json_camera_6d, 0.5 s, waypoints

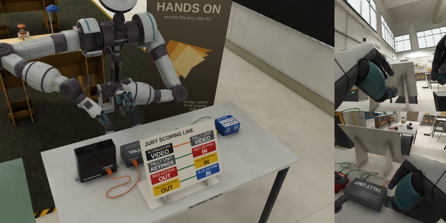R -326 51 1623, 39 59 71, 55 47 -69, 11, tips 22 36 153, 23 81 155, 8 54 93. L -232 -3 1711, 20 87 -45, -59 47 66, 30, tips 22 -33 153, 30 -83 155, 6 -84 154. Base. Camera 1268, 6 -81 -58
{"right": {"position": [-0.326, 0.051, 1.623], "rotation": [0.738, -0.659, 0.146, 0.553, 0.467, -0.690], "gripper": 0.011, "thumb": [0.022, 0.036, 0.153], "index": [0.023, 0.081, 0.155], "middle": [0.008, 0.054, 0.093]}, "left": {"position": [-0.232, -0.003, 1.711], "rotation": [-0.783, -0.133, -0.607, -0.589, 0.470, 0.657], "gripper": 0.030, "thumb": [0.022, -0.033, 0.153], "index": [0.030, -0.083, 0.155], "middle": [0.006, -0.084, 0.154]}, "base": [0.000, 0.000, 0.000]}

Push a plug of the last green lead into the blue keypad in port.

{"right": {"position": [-0.325, 0.051, 1.623], "rotation": [0.739, -0.658, 0.147, 0.553, 0.467, -0.690], "gripper": 0.011, "thumb": [0.023, 0.036, 0.153], "index": [0.023, 0.081, 0.155], "middle": [0.008, 0.054, 0.093]}, "left": {"position": [-0.231, -0.003, 1.711], "rotation": [-0.783, -0.134, -0.608, -0.590, 0.470, 0.657], "gripper": 0.030, "thumb": [0.022, -0.033, 0.153], "index": [0.030, -0.082, 0.154], "middle": [0.005, -0.084, 0.154]}, "base": [-0.008, 0.075, 0.001]}
